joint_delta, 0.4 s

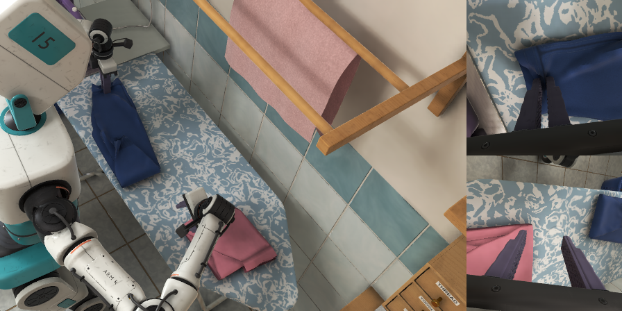R joints 92 78 -93 115 114 -73 33, 381 -250 109, -1 48 -88, -2 88 48, 58. L joints 48 70 -52 111 -103 92 33, 403 370 18, 0 1 -100, -5 -100 -1, 9. Torso joints 374. Base. Camera -20 -817 1361, 40 44 -80, 84 -52 14

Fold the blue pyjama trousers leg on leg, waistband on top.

R500499500499500499500500 L497495498499500496499495 B500500500
